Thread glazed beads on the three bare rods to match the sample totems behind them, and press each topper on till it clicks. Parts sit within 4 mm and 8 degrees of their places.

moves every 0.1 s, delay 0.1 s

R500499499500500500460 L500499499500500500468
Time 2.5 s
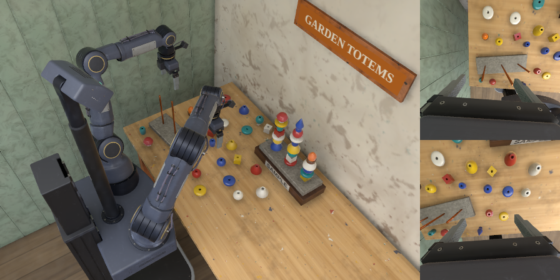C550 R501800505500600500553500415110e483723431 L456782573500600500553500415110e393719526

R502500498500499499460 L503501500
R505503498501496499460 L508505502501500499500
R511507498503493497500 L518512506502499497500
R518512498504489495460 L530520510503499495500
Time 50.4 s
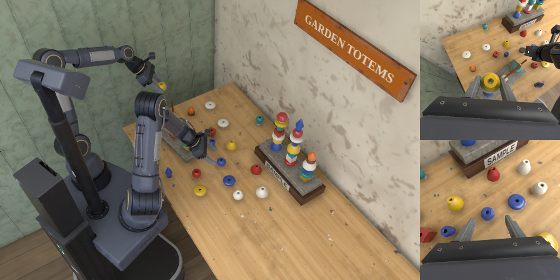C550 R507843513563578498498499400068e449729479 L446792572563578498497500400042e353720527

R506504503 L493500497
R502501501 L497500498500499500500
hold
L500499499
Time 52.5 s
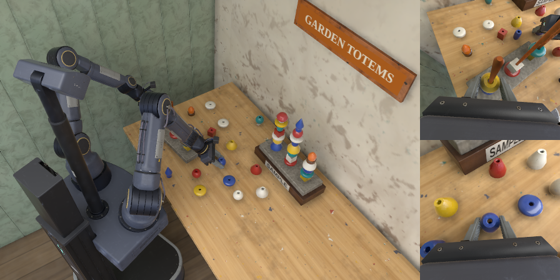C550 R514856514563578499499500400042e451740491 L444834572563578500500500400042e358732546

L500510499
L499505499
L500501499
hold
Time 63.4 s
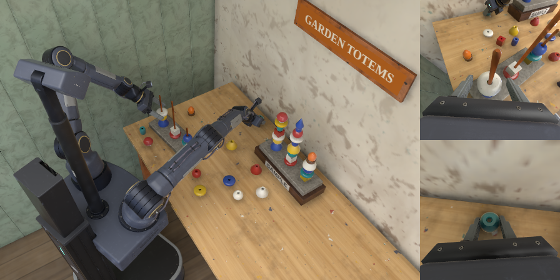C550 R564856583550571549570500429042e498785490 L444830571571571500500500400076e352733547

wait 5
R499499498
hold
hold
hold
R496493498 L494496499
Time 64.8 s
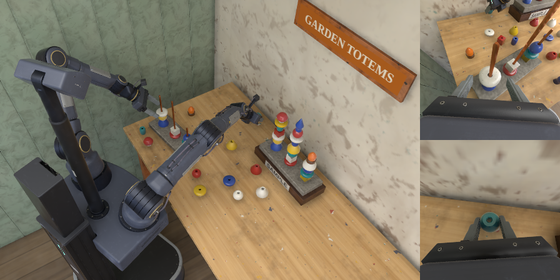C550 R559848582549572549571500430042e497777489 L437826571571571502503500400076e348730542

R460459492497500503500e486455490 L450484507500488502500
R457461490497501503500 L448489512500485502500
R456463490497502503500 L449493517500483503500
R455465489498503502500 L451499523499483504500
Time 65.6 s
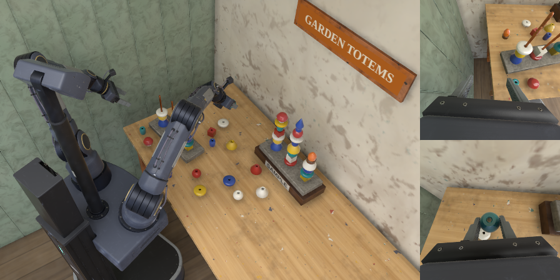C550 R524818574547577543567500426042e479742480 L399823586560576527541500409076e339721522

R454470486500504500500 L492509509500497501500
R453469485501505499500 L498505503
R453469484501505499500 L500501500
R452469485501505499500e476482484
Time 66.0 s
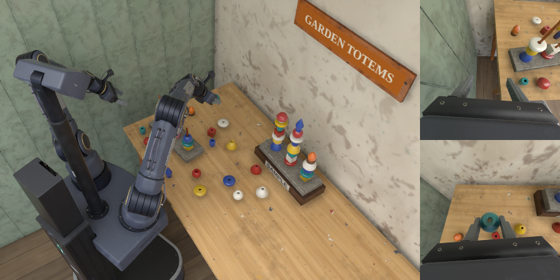C550 R504806568550576540563500422042e467730474 L396826590558576529544500410076e338723526

R453470485501505498500 L500499499
R453471485501505498500
R451470484501505498500
R451472483501505498500
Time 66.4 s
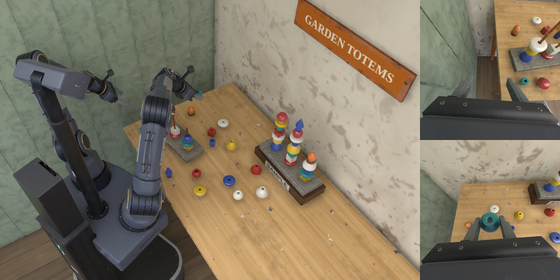C550 R485793562555574538557500418042e456723467 L396826590558576529544500410076e338723526

R454475483501504497500
R456480484502504497500
R462485485502504498500
R472493489
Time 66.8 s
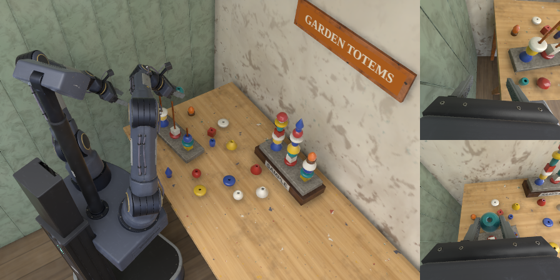C550 R466784556560571537552500415042e447719461 L396826590558576529544500410076e338723526

R483498492
R492500496500501500500
hold
hold
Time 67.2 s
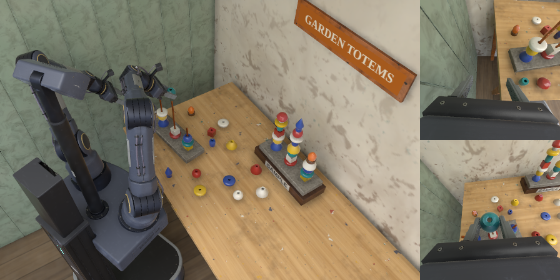C550 R459783553561571535550500413042e444718460 L396826590558576529544500410076e338723526

hold
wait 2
R500506498
R500512498
R501517498
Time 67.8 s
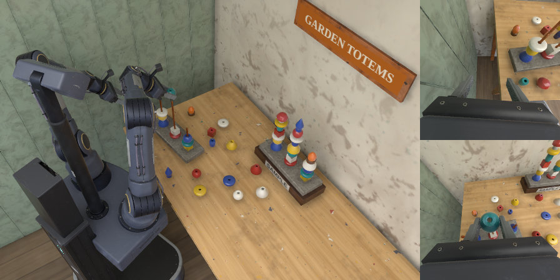C550 R459785553561571535550500414042e443718460 L396826590558576529544500410076e338723526

R501517498
R500517498
R500515498
R500520499
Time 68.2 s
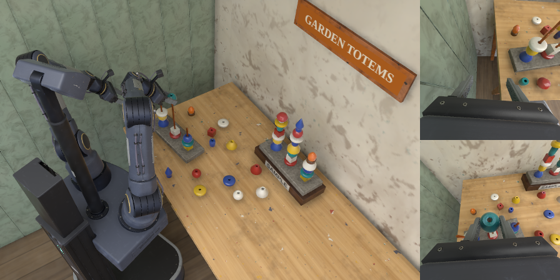C550 R459792553561571535550500413042e442719463 L396826590558576529544500410076e338723526

R500525499
R500534499
R500540498
R500540498
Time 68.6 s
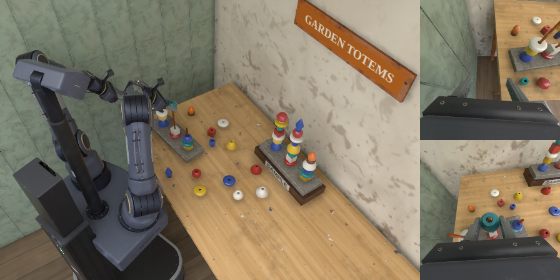C550 R460804553561571535550500413042e440721467 L396826590558576529544500410076e338723526

R500537498
R500536498e494513520
R500536498
R500535499
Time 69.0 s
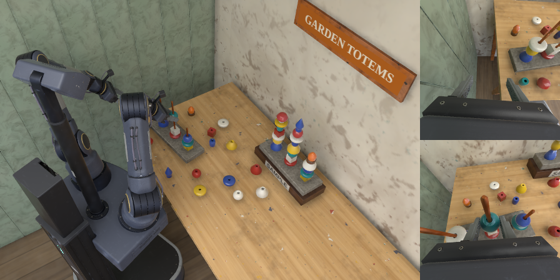C550 R460821553561571535550500413042e437725475 L396826590558576529544500410076e338723526

R500532499
R499526498
R500518498500500500522
R500510499
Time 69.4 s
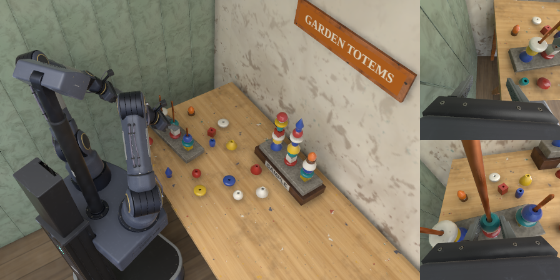C550 R459833553561571535550500413042e433731482 L396826590558576529544500410076e338723526

R500505499
hold
hold
hold
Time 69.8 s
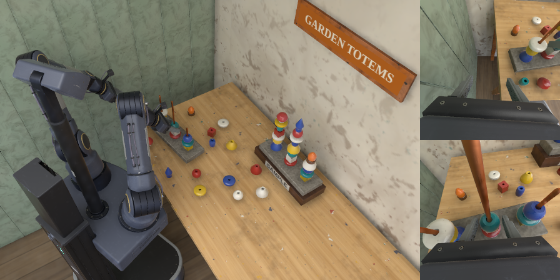C550 R459836553561571535550500413062e432733484 L396826590558576529544500410076e338723526

hold
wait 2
R496494497 L502492500500500500503
R490488494500500499500 L506483501500501500500
R481478488501502498500 L514471502500502500500
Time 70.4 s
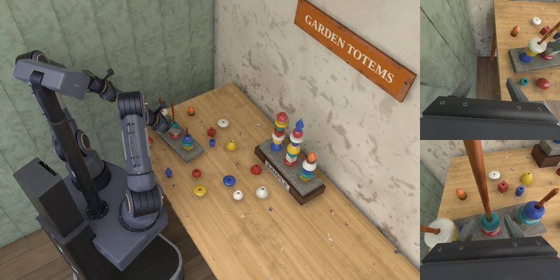C550 R458834553561571535550500413064e432732483 L396825590558576528544500410076e338723526

R477470481501504498500 L523463501500503501500
R478464476501506499500 L533459499500504501503
R485463472500507499500 L541460495500504500500
R495464468500508500500 L547466492500504500500
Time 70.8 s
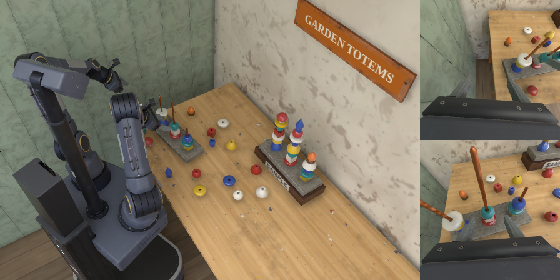C550 R450822545565569532545500411064e429727475 L407810591558577526540500408079e341720520

R504464463500509501500 L551470489500504500500
R514466459499511501500 L553476486500503500500
R521467456499511502500 L554481483499502500500
R527471454499511502500 L555486481499501501500
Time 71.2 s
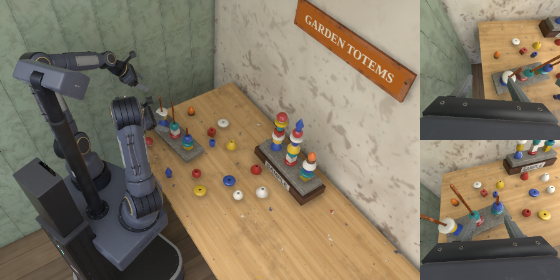C550 R452808530567570523533500406064e434719461 L428799587559577522535500406079e344719521

R531473454499511502500 L555490480500501501500
R533477455499510502500 L554495479
R534479455499509502500 L554498478500500500500
R536482454499509502500 L554502476
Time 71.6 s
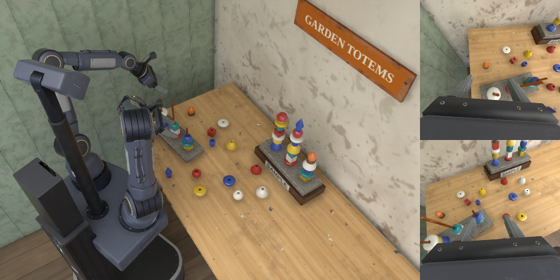C550 R465797512567573514520500402064e445713444 L450796579559578521534500406079e353720527

R536484454499508502500 L552506476500499501500
R536486455500507501500 L551510476
R537488455500507501500 L551512475500499500500
R537491455500507501500 L549515474
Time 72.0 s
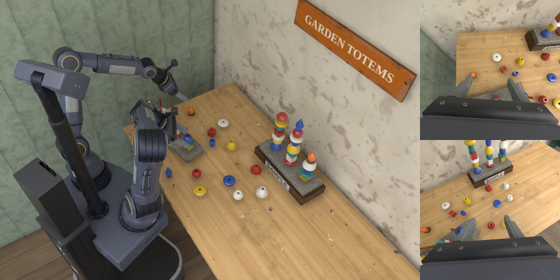C550 R480791494566575506509500400064e457713424 L473799569557579522535500406079e369721530

R537494457499505500500 L547518474500498500500
R534499462499504500500 L546521474e551509486
R529503469500502501500 L545524475500498499500
R520504480500501501500 L543527475500498499500
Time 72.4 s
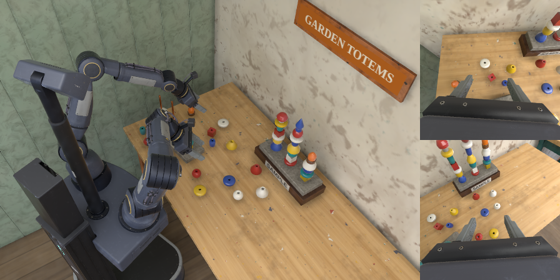C550 R495790477565576502503500400064e466719405 L493807558557579522537500407079e390725527

R512504489500500501500 L541529475500497499500
R505502496 L539532476501497499500
L537536476501497498500
L533540478
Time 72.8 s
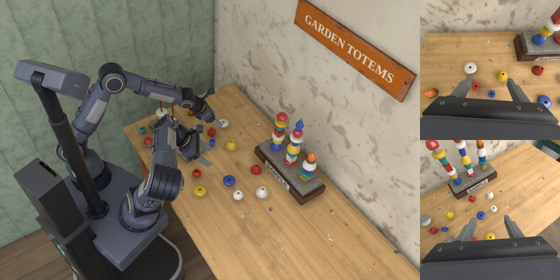C550 R500791473564577502503500400064e467722397 L510820548556579525540500408079e410732519

L529543480500498498500
L522542485
L515538490501499499500
L507528496
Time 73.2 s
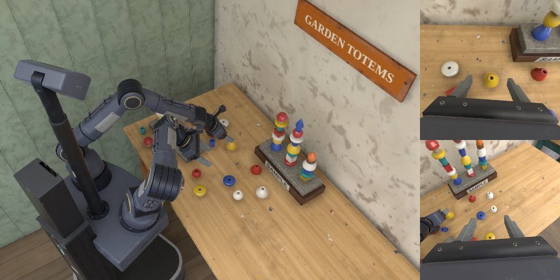C550 R500791473564577502502500400064e467722398 L522838541557578527543500409079e426744510

L501518498500500500500
L498508500
hold
hold
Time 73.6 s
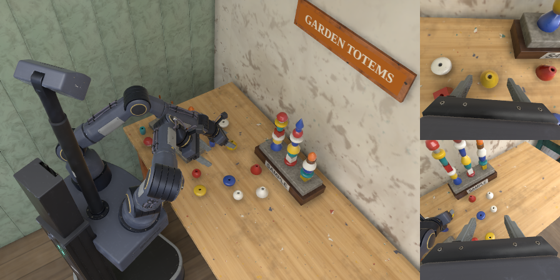C550 R500791473564577502502500400064e467722398 L523845540557578527543500410079e431750508

hold
hold
hold
R498499501 L498499501
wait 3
L501505502
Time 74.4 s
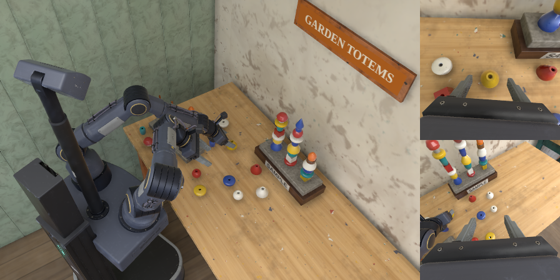C550 R499791473564577502502500400064e467722398 L523845540557578527543500410079e431750508

L504511503
L505515503
L505515502
L505515503
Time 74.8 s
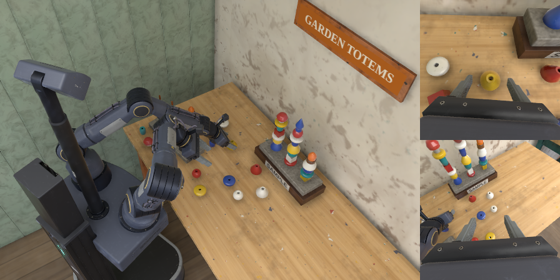C550 R500791473564577502502500400064e467722398 L525850541557578527543500410079e433753509

L505514503500500500460
L503510502500500500460
L501505501500500500460
L500501500
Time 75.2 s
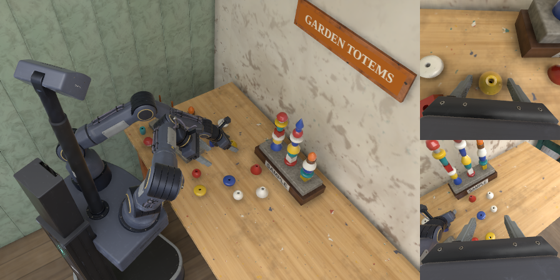C550 R500791473564577502502500400064e467722398 L527855542557578527543500410079e436759510

L499500500500500500460
L499499500500500499460
L499499500500500500490
L499499500500500500490
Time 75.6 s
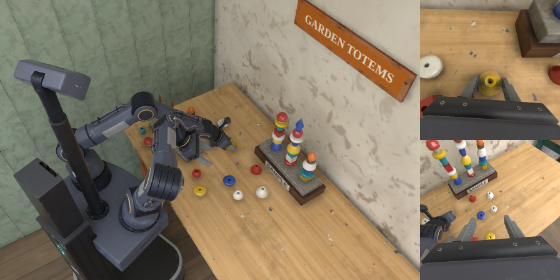C550 R499791473564577502502500400064e467722398 L527856542557578527543500410053e436760510

L499499500500500500490
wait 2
L497493499
L495485499
L491472499
